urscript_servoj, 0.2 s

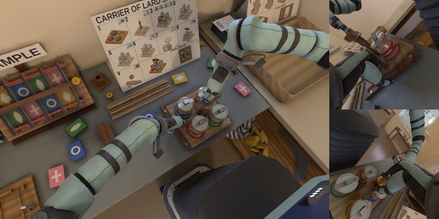R joints 61 48 -51 106 129 -90 -24, 395 -76 178, -1 0 -100, -39 92 0, 14, tips 12 21 105, 13 58 106, 5 36 62. L joints 58 49 -80 102 108 -31 -39, 390 34 32, 1 -23 -97, -2 97 -23, 22, tips 13 -15 104, 12 -63 106, 6 -36 62. Torso joints 281. Base. Camera 255 210 656, 33 -25 -91, -51 -86 6
servoj([1.0648, 0.8415, -0.8905, 1.8473, 2.2479, -1.5717, -0.4184]) # right
rq_move(212) # right
set_thumb([0.012, 0.021, 0.105]) # right
set_index([0.013, 0.058, 0.106]) # right
set_middle([0.005, 0.036, 0.062]) # right
servoj([1.0123, 0.8484, -1.3981, 1.7732, 1.8786, -0.5340, -0.6787]) # left
rq_move(186) # left
set_thumb([0.013, -0.015, 0.104]) # left
set_index([0.012, -0.063, 0.106]) # left
set_middle([0.006, -0.036, 0.062]) # left
set_torso([0.281])
set_base([0.000, 0.000, 0.0000])

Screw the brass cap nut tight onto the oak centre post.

servoj([1.0655, 0.8418, -0.8901, 1.8464, 2.2490, -1.5723, -0.4184]) # right
rq_move(255) # right
set_thumb([0.013, 0.029, 0.103]) # right
set_index([0.014, 0.049, 0.104]) # right
set_middle([0.005, 0.036, 0.059]) # right
servoj([1.0170, 0.8391, -1.4121, 1.7618, 1.8612, -0.5347, -0.6656]) # left
rq_move(190) # left
set_thumb([0.013, -0.015, 0.105]) # left
set_index([0.013, -0.060, 0.105]) # left
set_base([0.000, 0.000, -0.0003])
